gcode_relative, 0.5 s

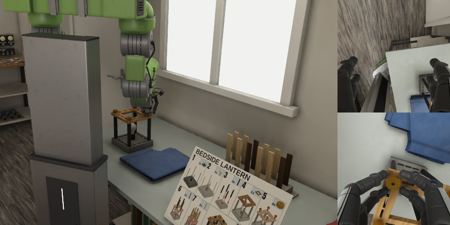R 512 -96 206, 0 0 -100, -97 23 0, 21, tips 18 -18 147, 18 18 147, -18 18 146, -18 -18 147. L 470 423 340, 0 -1 -100, 75 -66 0, 126, tips 18 74 147, 18 -74 147, -18 -74 147, -18 74 147. Base. Camera -1096 -680 826, 90 27 -34, 29 -95 4

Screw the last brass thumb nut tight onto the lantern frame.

T1 G91 G1 X-0.2 Y0.0 Z-0.1 A0.1 B-0.2 C55.6 S20.8
